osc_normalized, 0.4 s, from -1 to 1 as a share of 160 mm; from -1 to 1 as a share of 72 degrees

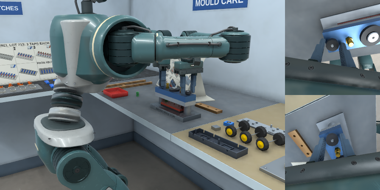R 406 -90 901, 0 0 -100, -99 12 0, 35. L 402 87 901, -1 1 -100, -41 -91 -1, 35. Base. Camera -300 -906 1178, 49 83 -27, 86 -52 -2

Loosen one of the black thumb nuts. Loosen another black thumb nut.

[0.000, 0.000, 0.000, 0.000, 0.001, -0.665, 0.36, 0.001, 0.000, 0.002, -0.006, 0.007, -0.667, 0.36, 0.000, 0.000, 0.000]
